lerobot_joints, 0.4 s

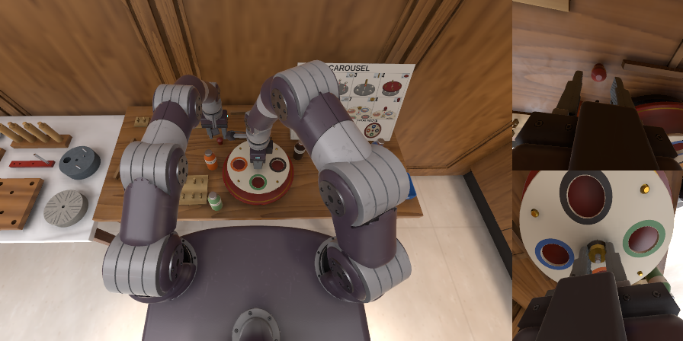R joints -26 36 32 85 0 27 118, 428 -6 110, 0 0 -100, -100 3 0, 25. L joints -4 68 16 51 0 46 4, 583 153 58, -1 0 -100, 0 -100 0, 45. Torso joints 783. Base. Head 0 62. Camera 8 1 840, 47 0 -88, 0 -100 0
{"right_j1.pos": -26.4, "right_j2.pos": 36.5, "right_j3.pos": 32.0, "right_j4.pos": 84.6, "right_j5.pos": 0.4, "right_j6.pos": 26.9, "right_j7.pos": 117.5, "right_grip.pos": 27, "left_j1.pos": -4.0, "left_j2.pos": 67.8, "left_j3.pos": 15.8, "left_j4.pos": 51.3, "left_j5.pos": -0.1, "left_j6.pos": 45.6, "left_j7.pos": 4.1, "left_grip.pos": 48, "t1.pos": 783.1, "forward.pos": 0.0, "left.pos": 0.0, "turn_left.pos": 0.0, "pan.pos": -0.1, "tilt.pos": 62.0}

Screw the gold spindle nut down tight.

{"right_j1.pos": -26.4, "right_j2.pos": 36.1, "right_j3.pos": 32.3, "right_j4.pos": 84.9, "right_j5.pos": -0.3, "right_j6.pos": 26.1, "right_j7.pos": 158.7, "right_grip.pos": 42, "left_j1.pos": -4.0, "left_j2.pos": 67.7, "left_j3.pos": 15.8, "left_j4.pos": 51.4, "left_j5.pos": -0.1, "left_j6.pos": 45.5, "left_j7.pos": 4.1, "left_grip.pos": 48, "t1.pos": 783.2, "forward.pos": -0.1, "left.pos": -0.1, "turn_left.pos": 0.0, "pan.pos": -0.1, "tilt.pos": 62.0}
